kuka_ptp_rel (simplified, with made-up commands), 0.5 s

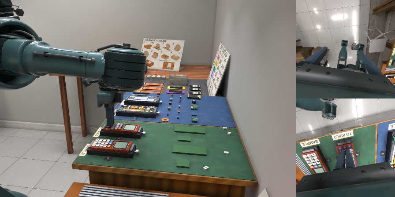R joints 75 86 -88 133 -99 81 -61, 304 -329 47, 0 1 -100, 94 33 0, 5. L joints 122 49 -90 125 -59 97 -102, 313 162 269, 0 0 -100, 0 -100 0, 110. Torso joints 373. Base. Camera -349 -828 428, 83 44 -34, 47 -88 0

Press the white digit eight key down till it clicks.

R: PTP_REL {A1 -1.67, A2 -0.22, A3 -1.08, A4 -0.86, A5 -1.80, A6 -2.03, A7 -0.30}
R: GRIP(7.4)
L: PTP_REL {A1 -0.05, A2 -0.34, A3 -0.06, A4 -0.31, A5 -0.03, A6 0.02, A7 0.00}
